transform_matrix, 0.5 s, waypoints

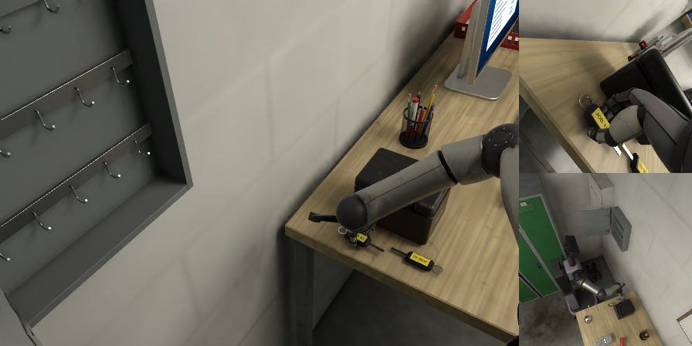R 455 -399 22, 0 0 -100, 13 -99 0, 30, tips 13 16 104, 18 59 105, 3 56 105, -11 54 101. Camera 181 286 868, 47 -58 -66, -81 -58 -6
matrix: 0.991 0.132 -0.004 0.455 0.132 -0.991 0.002 -0.399 -0.003 -0.002 -1.000 0.022; gripper: 0.030; thumb: 0.013 0.016 0.104; index: 0.018 0.059 0.105; middle: 0.003 0.056 0.105; ring: -0.011 0.054 0.101

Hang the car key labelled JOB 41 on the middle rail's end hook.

matrix: 0.991 0.132 -0.004 0.455 0.132 -0.991 0.002 -0.400 -0.004 -0.002 -1.000 0.113; gripper: 0.015; thumb: 0.014 0.030 0.101; index: 0.018 0.050 0.103; middle: 0.003 0.052 0.103; ring: -0.011 0.053 0.101
